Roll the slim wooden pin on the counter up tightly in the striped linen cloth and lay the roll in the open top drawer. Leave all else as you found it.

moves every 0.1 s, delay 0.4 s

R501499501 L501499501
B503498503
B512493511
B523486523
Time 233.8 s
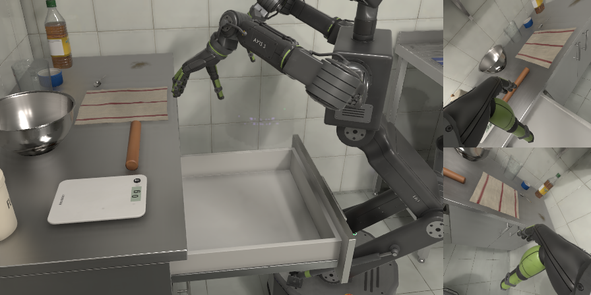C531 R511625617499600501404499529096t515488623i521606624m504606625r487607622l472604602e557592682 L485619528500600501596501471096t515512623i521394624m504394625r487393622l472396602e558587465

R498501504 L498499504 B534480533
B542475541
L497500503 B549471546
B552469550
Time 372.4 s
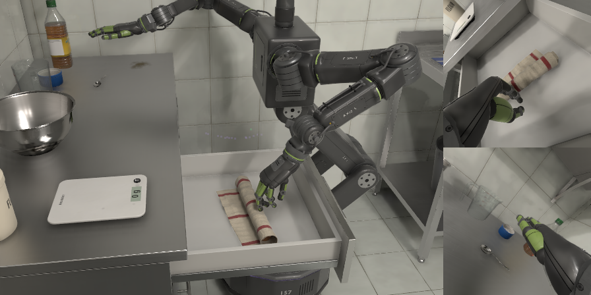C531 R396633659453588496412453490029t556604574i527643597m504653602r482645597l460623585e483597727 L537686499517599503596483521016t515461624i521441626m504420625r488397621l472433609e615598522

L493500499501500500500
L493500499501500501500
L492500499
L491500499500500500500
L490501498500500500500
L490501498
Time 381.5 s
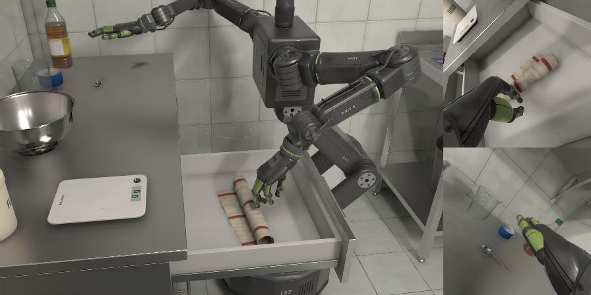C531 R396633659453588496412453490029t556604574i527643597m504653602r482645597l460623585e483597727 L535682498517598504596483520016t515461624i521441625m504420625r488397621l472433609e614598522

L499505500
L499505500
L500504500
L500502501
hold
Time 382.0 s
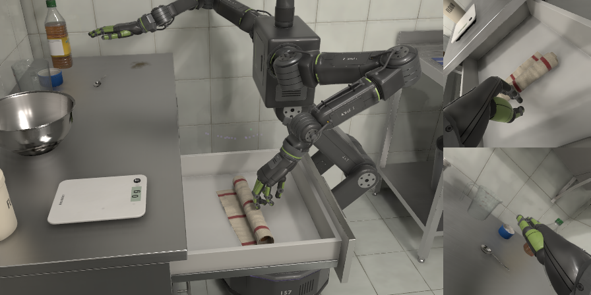C531 R396633659453588496412453490029t556604574i527643597m504653602r482645597l460623585e483597727 L535684498517598504596482520016t515461624i521441625m504420625r488397621l472433609e614599521

hold
hold
L498500500
L495500499500500500500
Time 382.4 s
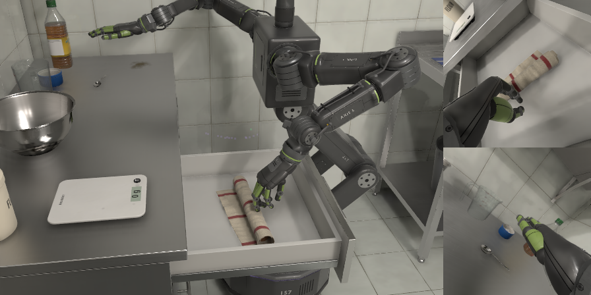C531 R396633659453588496412453490029t556604574i527643597m504653602r482645597l460623585e483597727 L535685498517599503596483520016t515461624i521441625m504420625r488397621l472433609e614599521

L493500499
L492500499500500500500
L491501498
L490501498500500500500
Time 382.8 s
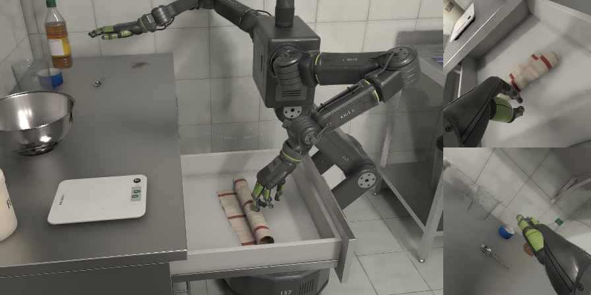C531 R396633659453588496412453490029t556604574i527643597m504653602r482645597l460623585e483597727 L535685498516599503596483520016t515461624i521441625m504420625r488397621l472433609e614599521

L490501499
L490500499500500501500
L490501498
L489501498
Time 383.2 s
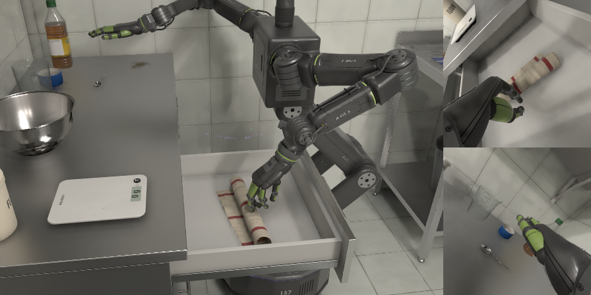C531 R396633659453588496412453490029t556604574i527643597m504653602r482645597l460623585e483597727 L531685497515599502597484520016t515461624i521441625m504420625r488397621l472433609e612600518

L488500499500500501500
L488500498
L488499498500500501500
L488499498500500501500
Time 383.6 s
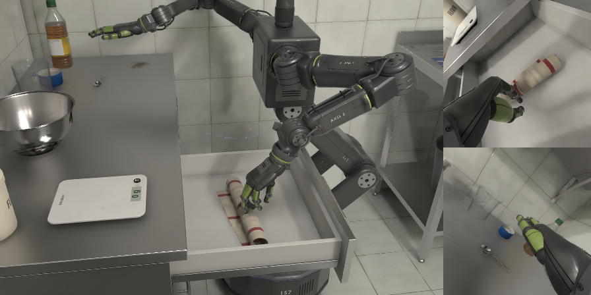C531 R396633659453588496412453490029t556604574i527643597m504653602r482645597l460623585e483597727 L527686496514599502597486520016t515461624i521441625m504420625r488397621l472433609e609601515

L487499498
L487499498500500501500
L487500498
L488501499500500501500
